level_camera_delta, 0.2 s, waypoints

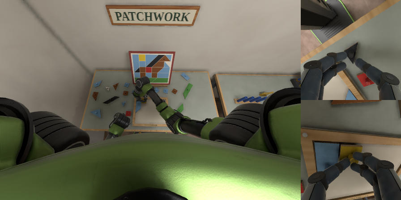R -62 827 316, 25 96 -13, 95 -22 23, 1, tips 0 -9 145, 12 12 148, -12 6 146. L -199 820 123, 10 99 -8, -78 13 61, 16, tips 0 17 145, 12 -16 146, -12 -16 147. Base. Head -2 69. Camera 1674, 0 93 36, 100 0 0

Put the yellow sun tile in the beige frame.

R501505501499499500499t500504498i500494497m500500500 L499500499501500499500t500501500i500500500m500500499 B500500500
